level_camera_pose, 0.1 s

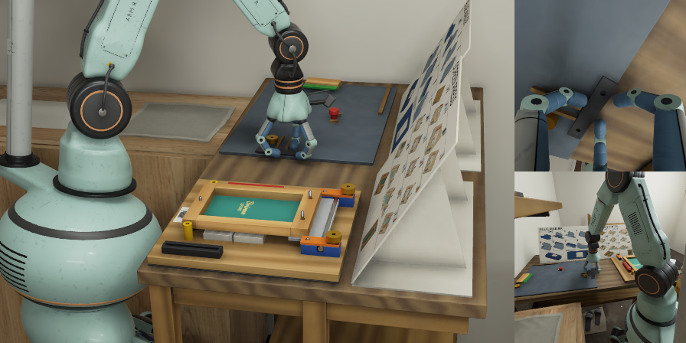R 47 756 1696, 0 100 0, -30 0 -95, 41, tips 0 -29 133, 25 14 132, -25 14 133. Base. Camera 766, -1 42 91, 100 3 0
R512689674500600500470500405041t500500500i500500500m500500500 B500500500

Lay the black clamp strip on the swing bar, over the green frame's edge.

R512690674500600500470500405041i500501500
